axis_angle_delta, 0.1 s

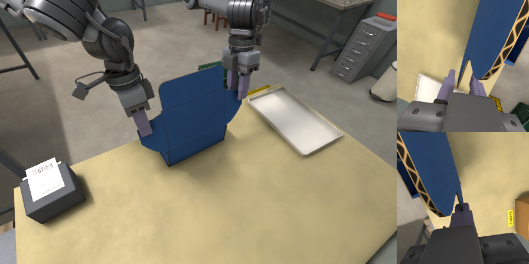R 637 -132 175, 24 8 -97, 97 -6 23, 3. L 628 157 173, 24 -7 -97, -97 -12 -23, 32. Base. Camera 977 -201 555, -54 36 -76, 51 86 4

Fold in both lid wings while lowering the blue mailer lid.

right position: -1.3 0.2 -0.5; rotation: 0.23 -0.06 -0.97 10.8; gripper: 0.0
left position: -1.1 -0.2 -0.3; rotation: -0.24 -0.04 0.97 10.3; gripper: 0.0
base: 0.0 0.0 0.0
